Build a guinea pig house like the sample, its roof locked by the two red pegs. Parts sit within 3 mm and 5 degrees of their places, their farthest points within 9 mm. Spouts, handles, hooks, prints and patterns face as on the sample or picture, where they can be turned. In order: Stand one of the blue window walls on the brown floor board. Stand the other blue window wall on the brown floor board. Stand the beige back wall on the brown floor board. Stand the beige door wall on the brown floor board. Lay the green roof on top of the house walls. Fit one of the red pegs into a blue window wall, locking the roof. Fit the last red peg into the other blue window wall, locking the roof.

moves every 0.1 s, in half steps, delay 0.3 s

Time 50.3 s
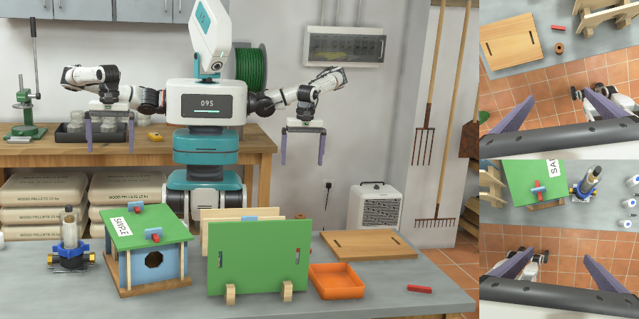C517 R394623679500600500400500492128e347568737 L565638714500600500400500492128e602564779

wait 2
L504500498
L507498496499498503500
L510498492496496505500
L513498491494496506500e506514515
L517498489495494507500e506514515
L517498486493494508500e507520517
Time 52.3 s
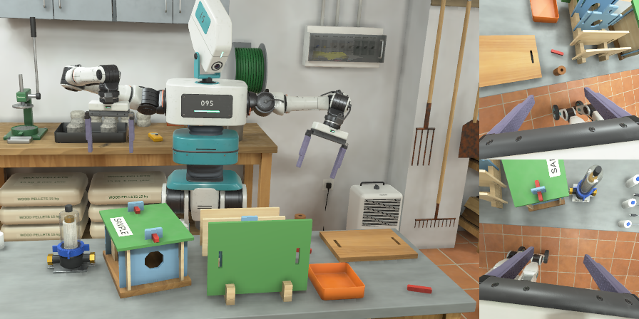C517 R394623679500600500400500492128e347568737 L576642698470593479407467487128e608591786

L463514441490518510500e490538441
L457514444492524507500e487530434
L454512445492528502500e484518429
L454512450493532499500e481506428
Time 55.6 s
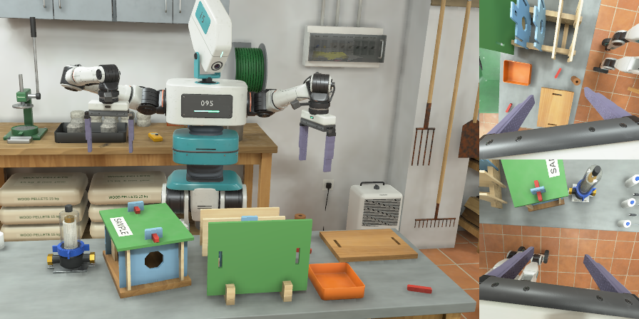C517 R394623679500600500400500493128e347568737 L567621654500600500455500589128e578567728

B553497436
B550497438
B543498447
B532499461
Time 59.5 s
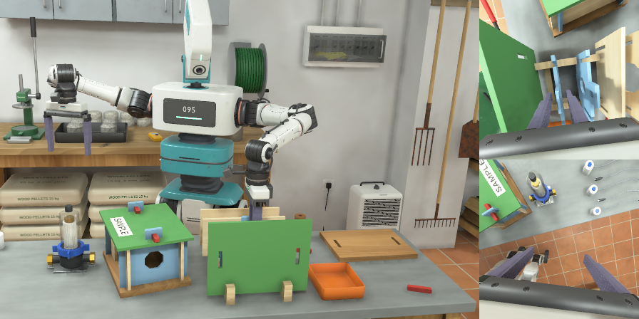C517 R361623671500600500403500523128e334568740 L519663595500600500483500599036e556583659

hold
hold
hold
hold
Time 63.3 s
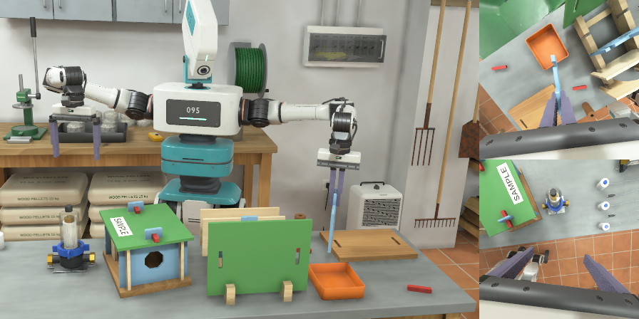C517 R371623657500600500401500511128e336568723 L583647633500600500403500523009e597585707

B507500569
L500498500 B507500562
B505500553
L499498498 B504500542
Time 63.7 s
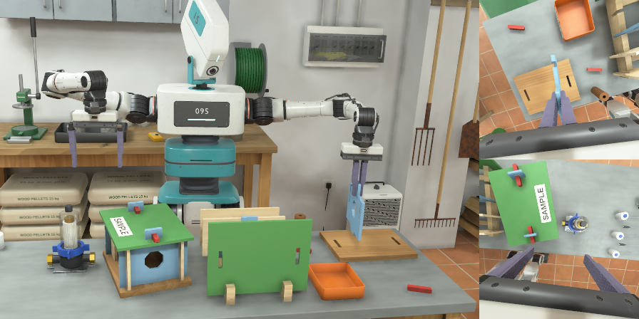C517 R398623634500600500401500487128e346568692 L609647662500600500400500498009e604585734

B503500529
R498500501 B501500514
R496500500 L498500496
R496500502
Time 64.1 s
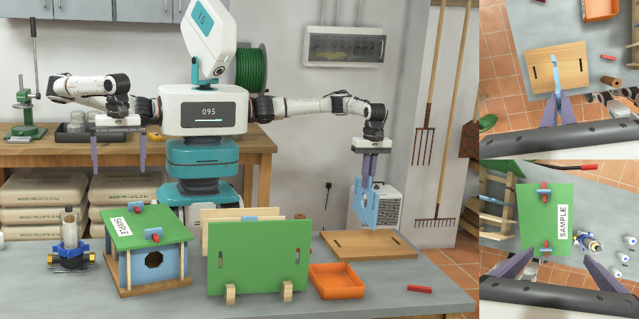C517 R416623623500600500404500472128e357568671 L621647682500600500402500483009e605585754

L497498499500502500500
hold
hold
hold
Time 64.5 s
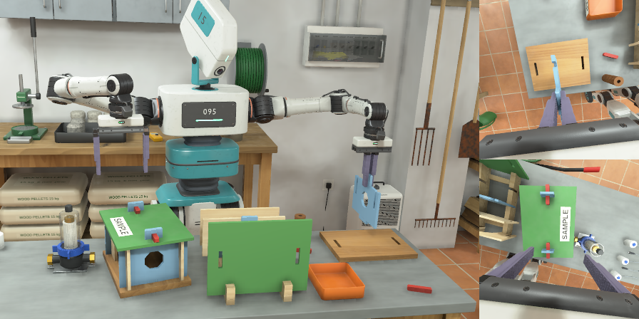C517 R417623622500600500404500471128e359568668 L621647683500600500402500481009e605585757

L515502494
L531508485
L547512477
L560514472
L570516466
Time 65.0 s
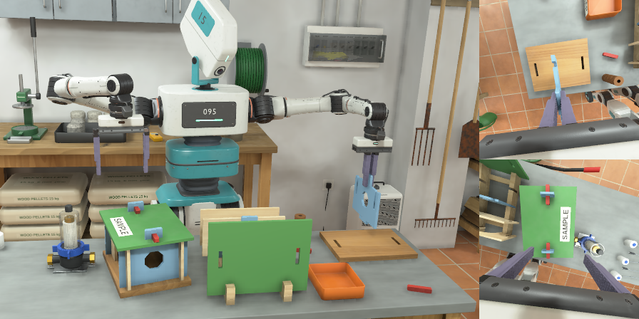C517 R417623622500600500404500471128e359568668 L623647683500600500402500482009e605585756

L575518463
L572518465
L561516471
L542520481
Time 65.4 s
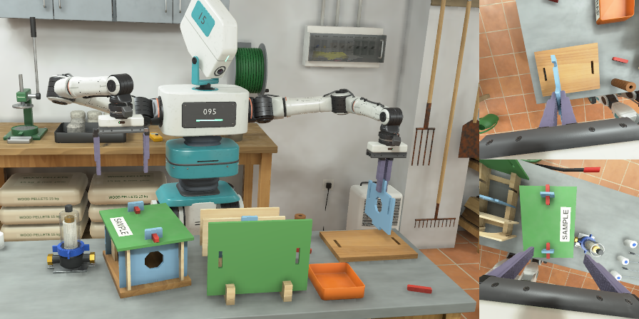C517 R417623622500600500404500471128e359568668 L633650678499600500402499482009e605583745

L524524489
L509516495
hold
L500498500499500498500
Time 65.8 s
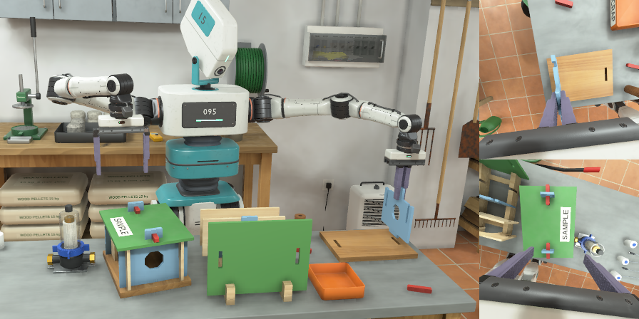C517 R417623622500600500404500471128e359568668 L648654671499600500402499482009e602585730

hold
hold
L500508500
L500516500500502500500
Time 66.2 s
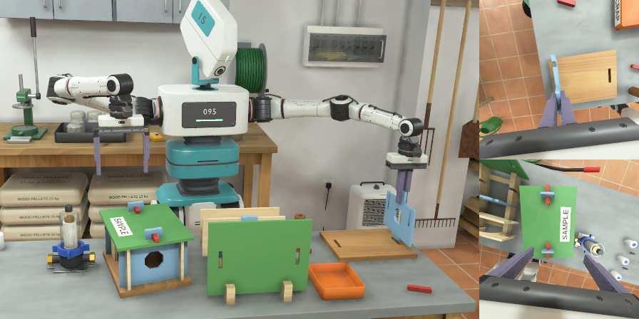C517 R417623622500600500404500471128e359568668 L649657670500600500402500482009e602586729

L500518500
L500516500
L500516500
L500516500
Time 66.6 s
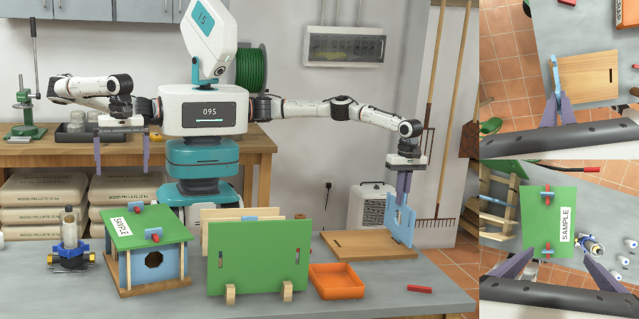C517 R417623622500600500404500471128e359569668 L649658670500600499401500483009e602586729

L500520500
L502522499
L503518501
hold
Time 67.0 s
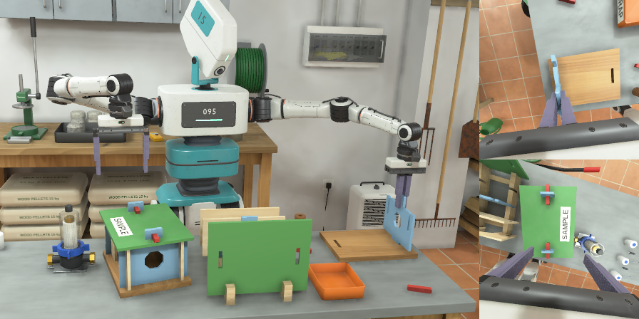C517 R417623622500600500404500471128e359568668 L649661670500600499401500483009e602588729

hold
L502500499
hold
hold
hold
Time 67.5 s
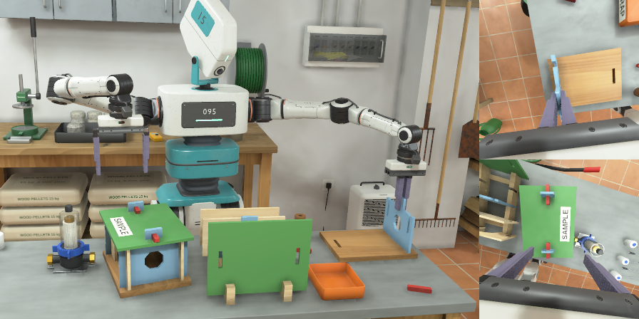C517 R417623622500600500404500471128e359569668 L649663670500600499401500483009e602589729

L500502500500500500527
hold
hold
hold
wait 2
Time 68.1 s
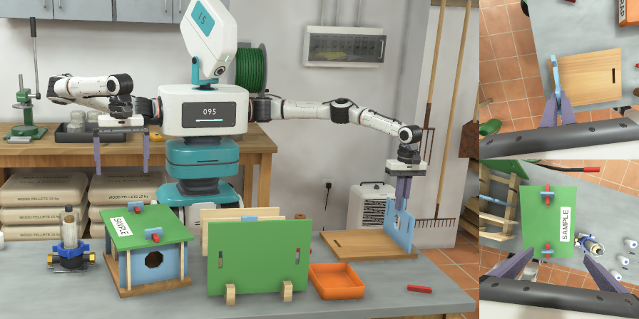C517 R417623622500600500404500471128e359568668 L649663670500600499401500483009e602589729

L500498500
L500486500
L500468500
L497442499
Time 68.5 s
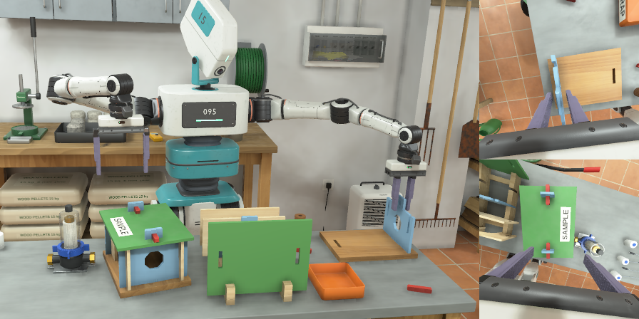C517 R417623622500600500404500471128e359568668 L649663670500600499401500483036e602589729

L494418497500502500500
L470420487500510500500
L436442476502522499500
L413470466502530499500e501478518
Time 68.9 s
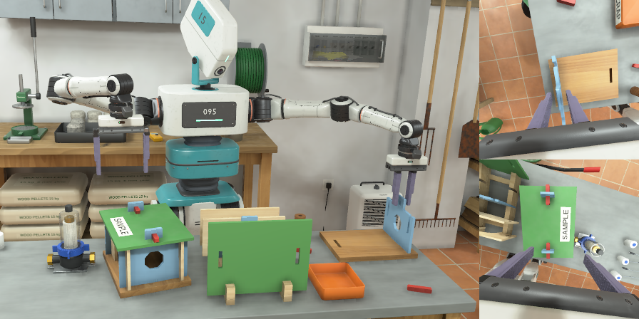C517 R417623622500600500404500471128e359568668 L649658670500600499401500483036e602586729

L403490460500532500500e499480507
L399500458501534502500
L397500458501534502500
L397500458501534502500
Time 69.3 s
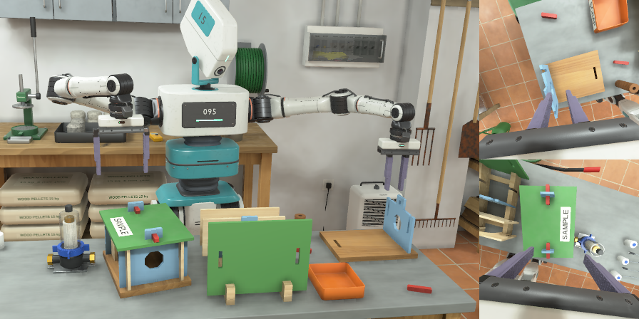C517 R417623622500600500404500471128e359568668 L637643665501600500400501497036e602580732

L398502460499534503500
L397502458499534503500e487490473
L400502459500534500500e482486464
L399500458500534500500e479488457
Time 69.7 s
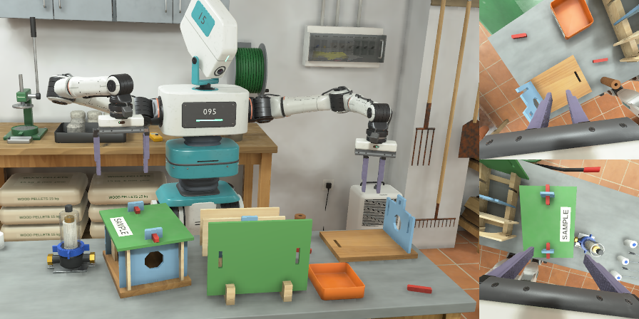C517 R417623622500600500404500471128e359568668 L618643657501600500402501520036e601578730

L397500458501534502500e476492452
L397500458501534502500e473494451
L399502458498534501500e469494448
L399500458498534501500e464492447
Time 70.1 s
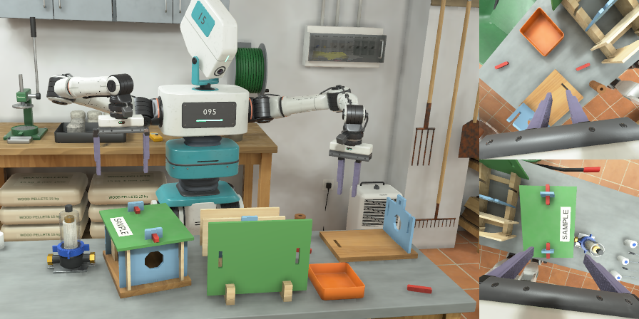C517 R417623622500600500404500471128e359569668 L593643647501600500412501547036e597576722

L399500458501534502500e457494444
L400500459501534502500e452496442
L400502459500534500500e449498444
L399500458498534501500e444500444
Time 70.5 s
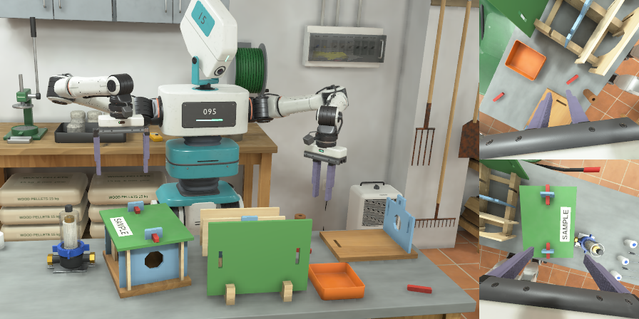C517 R417623622500600500404500471128e359568668 L571643638501600500427501568036e590574710

L399500458498534501500e438502445
L400502459500534500500e433506448
L399500458500534500500e424506448
L403500460498532501500e424508453
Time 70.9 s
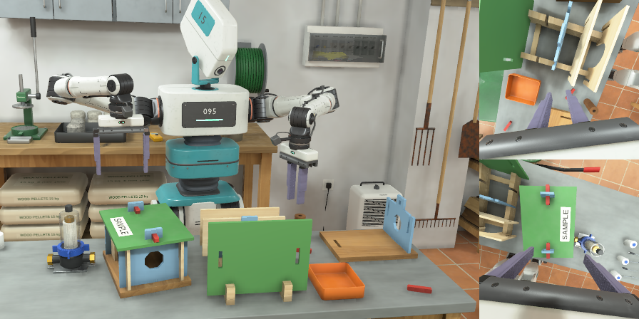C517 R417623622500600500404500471128e359568668 L548643628500600500447500585036e579574697

L412500464498530501500e426508461
L431500470498524501500e436506471
L450502480498516501500
L473502488498508501500
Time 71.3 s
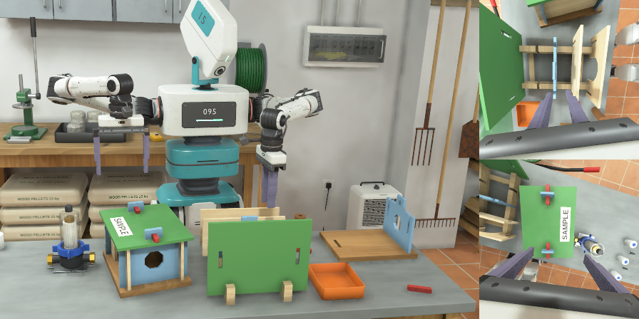C517 R417623622500600500404500471128e359568668 L527644619500600501470500595036e562575685

L491500496
L500498500500500500500
hold
hold
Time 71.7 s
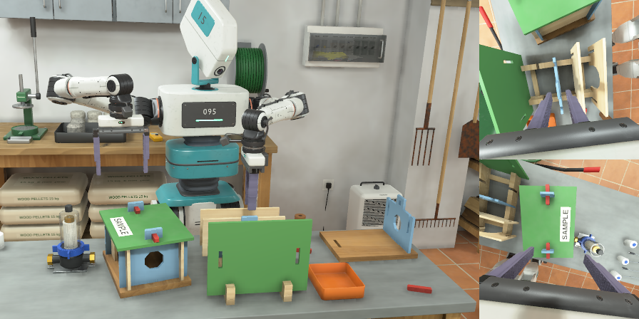C517 R417623622500600500404500471128e359568668 L515644615500600500483500599036e551577681

L501520497
L502540495
L503550496
L501550497
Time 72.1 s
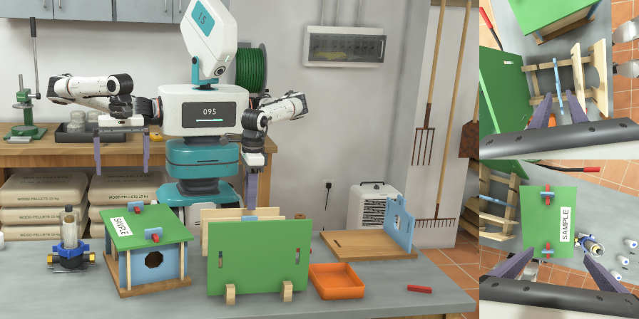C517 R417623622500600500404500471128e359568668 L515644615500600500483500599036e551577681

L500552500
L500550500
L500542500e503514501
L500530500
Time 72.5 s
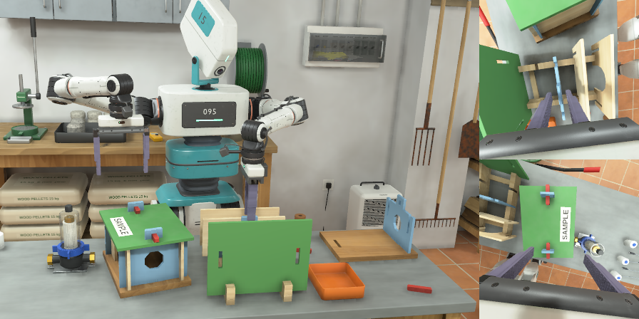C517 R417623622500600500404500471128e359568668 L515653614500600500483500599036e551582680

L500516500
hold
hold
L500498500499502498464
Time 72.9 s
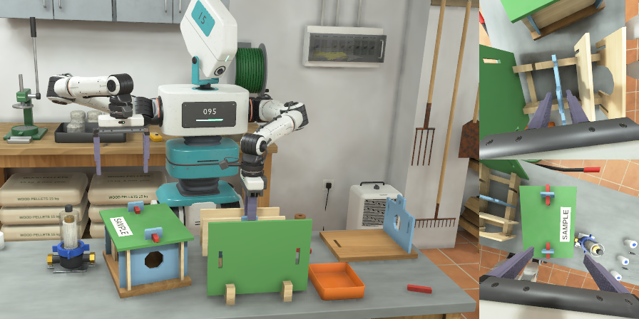C517 R417623622500600500404500471128e359568668 L515662614500600500483500599036e551586679

hold
L500500500500500500500
hold
hold
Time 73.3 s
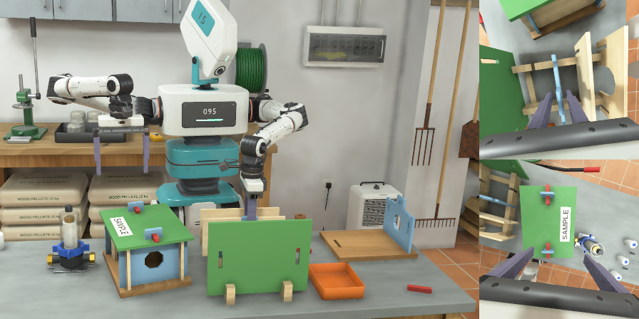C517 R417623622500600500404500471128e359568668 L515663614500600500484500599036e551586679

hold
hold
hold
L500478500
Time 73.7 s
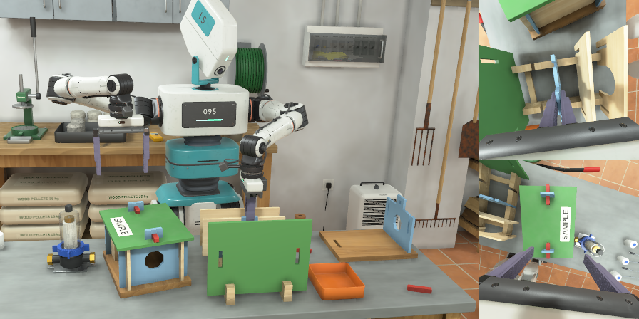C517 R417623622500600500404500471128e359568668 L515663614500600500484500599009e551586679

L500452500
L500424500
L506412503498498501500
L528416517500484500500e525448520
L554434532500468500500
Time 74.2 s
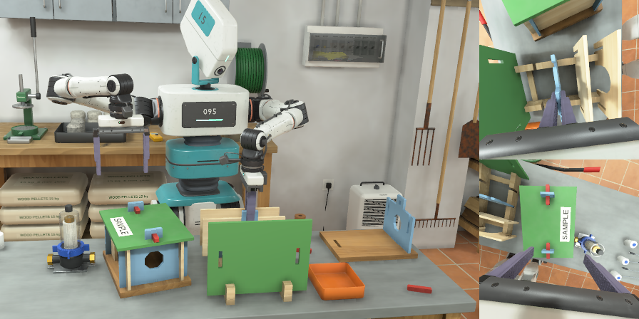C517 R417623622500600500404500471128e359568668 L515656614500600500483500599009e552584679

L577470544500456500500
L588502552501450502500
L594518555503448501500e585496554
L594520555503446501500e578496558
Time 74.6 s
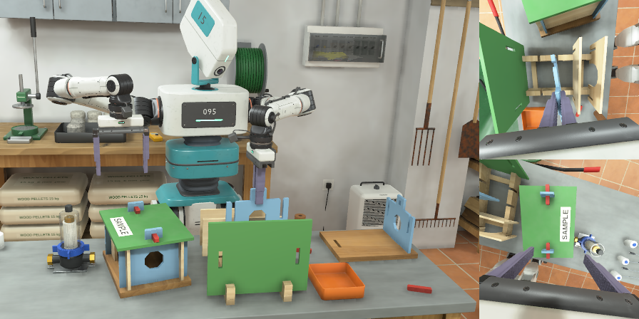C517 R417623622500600500404500471128e359569668 L523640618500600499468501595009e558574684

L592518555503446501500e572502561
L592520555502448499500e566506562
L592520555502448499500e561508565
L593518554500446500500e556506568
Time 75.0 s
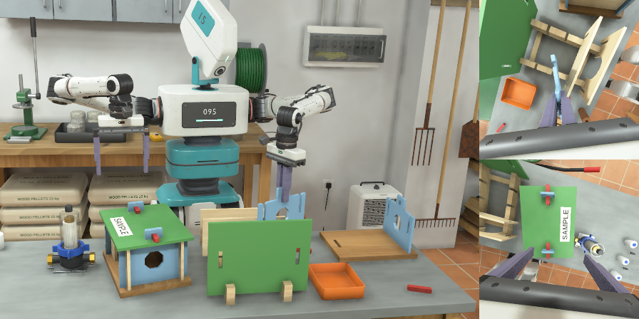C517 R417623622500600500404500471128e359569668 L544644630500600500433500574009e577573696

L593518554500446500500e549508569
L592518555502448499500e544514567
L592518555503448501500e539516567
L591518553501448502500e534516566
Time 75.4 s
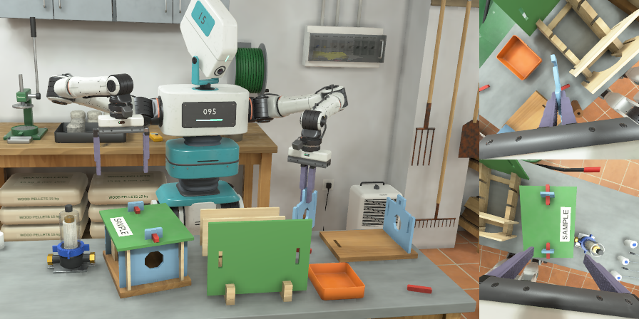C517 R417623622500600500404500471128e359568668 L564648642500600499409500542009e590574711

L584518549500452500500e527514561
L572514543502460499500
L553510530502470499500
L536506519502478499500
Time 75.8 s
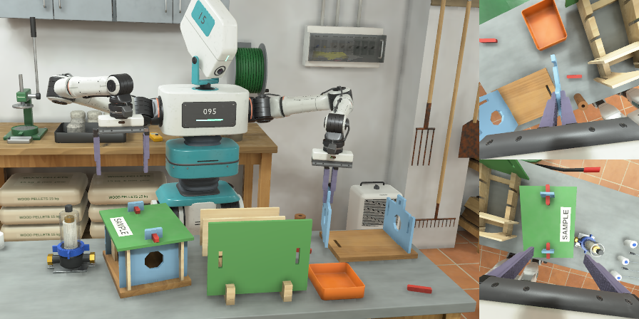C517 R417623622500600500404500471128e359568668 L584653654499600500400499504009e599577726

L517504511
hold
L500500500499500498500
hold
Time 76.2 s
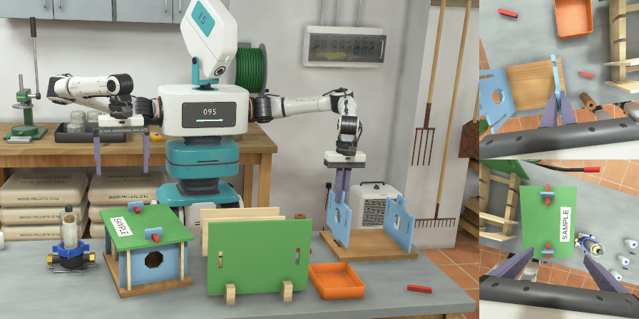C517 R417623622500600500404500471128e359569668 L594655660499600500402499483009e602580734

L500498500
L500500500
L502512499
L503524501
L503526501
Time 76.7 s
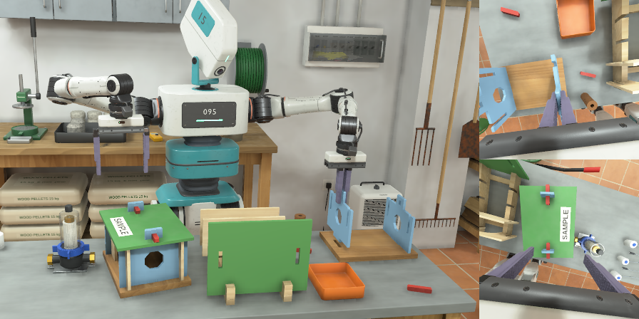C517 R417623622500600500404500471128e359569668 L594655660500600500402500482009e602580735

L500520500
L500516500
L500516500
L500520500
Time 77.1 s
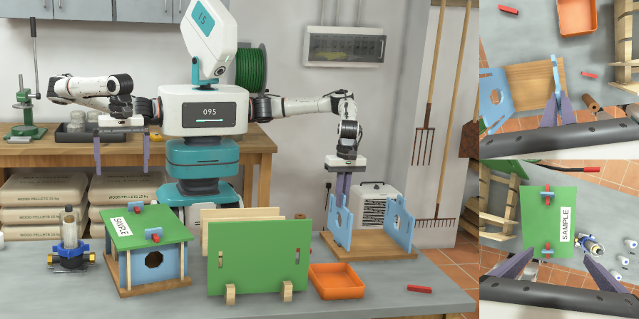C517 R417623622500600500404500471128e359569668 L595658660500600500402500482009e603582735

L500522500
L500518500
hold
hold
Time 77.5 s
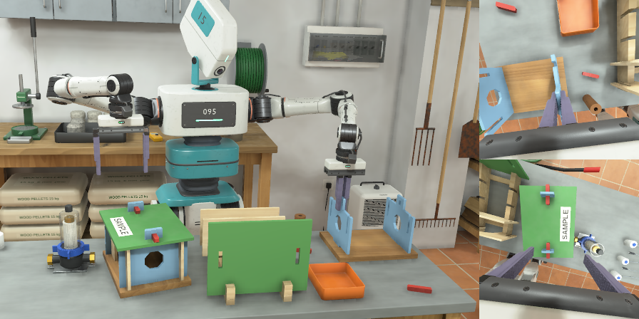C517 R417623622500600500404500471128e359569668 L595661661500600500402500483009e603583734

L500508500
L500500500500500500500
hold
hold
hold
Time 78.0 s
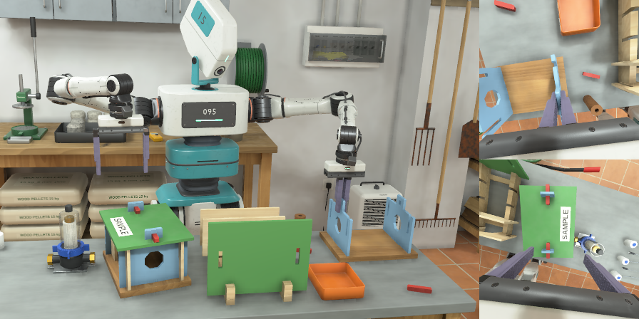C517 R417623622500600500404500471128e359569668 L595663661500600500402500482009e603583734

L500500500500500500527
hold
hold
hold
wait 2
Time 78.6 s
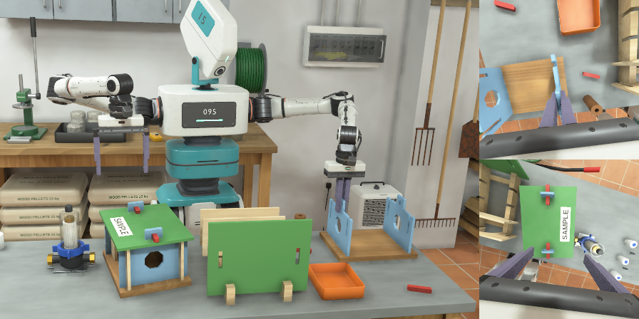C517 R417623622500600500404500471128e359569668 L595663661500600500402500482011e603583734

hold
L500488500
L500470500
L499444498
L496424497500502500500
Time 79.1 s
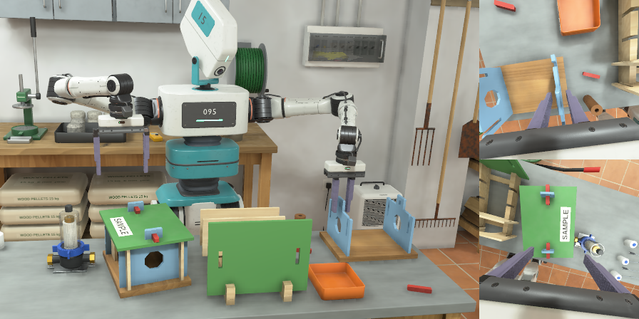C517 R417623622500600500404500471128e359569668 L595663661500600500402500482036e603583734

L475426491500516500500
L445444483500532500500e487472477
L420472475500544500500e483476461
L407496472500550500500e481484453
